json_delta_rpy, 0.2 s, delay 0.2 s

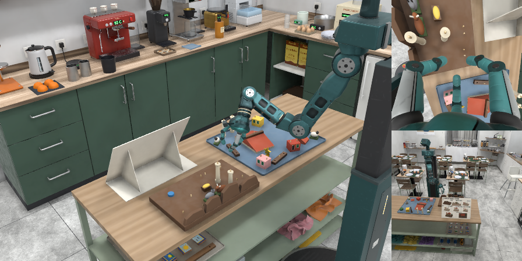R 433 273 191, 25 28 -93, 78 -62 2, 45, tips 0 -31 152, 27 15 152, -27 15 152. Base. Camera -636 1324 1111, 68 -54 -49, -64 -77 -4

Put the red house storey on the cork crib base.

{"arm": {"position": {"x": 32.3, "y": -33.5, "z": 1.5}, "rotation": {"roll": -5.0, "pitch": -10.2, "yaw": 4.9}, "grip": 0.40, "thumb": {"thumb_x": 0.0, "thumb_y": -2.4, "thumb_z": 0.0}, "index": {"index_x": 2.6, "index_y": 1.7, "index_z": 0.1}, "middle": {"middle_x": -2.6, "middle_y": 1.7, "middle_z": 0.0}}}
